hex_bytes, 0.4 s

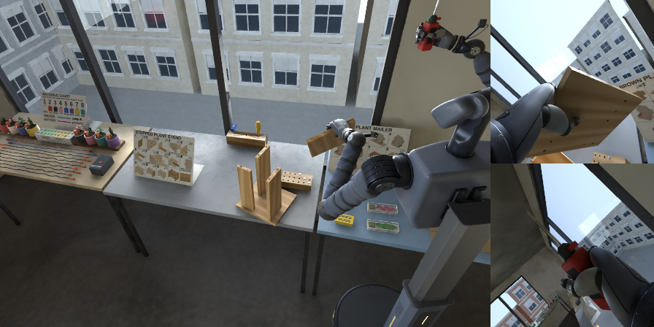R 636 533 1283, -97 -7 -22, -19 -28 94, 0, tips 24 33 125, 21 47 113, 6 33 95, -8 32 95, -26 44 104. L 366 982 1262, -16 82 54, 16 57 -81, 12, tips 14 -34 124, 18 -61 125, 4 -60 125, -13 -58 122, -27 -59 108. Base. Camera 2225, -5 67 74, 100 8 0

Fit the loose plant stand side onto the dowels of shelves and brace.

800800800800800800FFF80080080080080080080080080080080080080080080060E699754A9667068CFFF800800800800800800800800800800800800800800800800800800
